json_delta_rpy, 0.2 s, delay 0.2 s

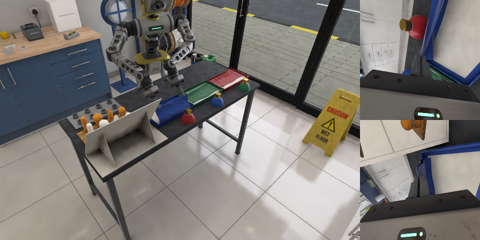R 693 -214 112, 61 19 -77, -73 -24 -64, 3. L 634 -22 112, 61 19 -77, -73 -24 -64, 3. Base. Camera 1799 -566 967, -70 32 -64, 41 91 0

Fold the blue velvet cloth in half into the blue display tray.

{"right": {"position": {"x": -10.1, "y": -3.4, "z": -9.2}, "rotation": {"roll": 0.2, "pitch": -1.0, "yaw": -0.1}}, "left": {"position": {"x": -9.6, "y": -2.9, "z": -9.7}, "rotation": {"roll": 0.6, "pitch": -0.8, "yaw": 0.1}, "grip": 0.00}}
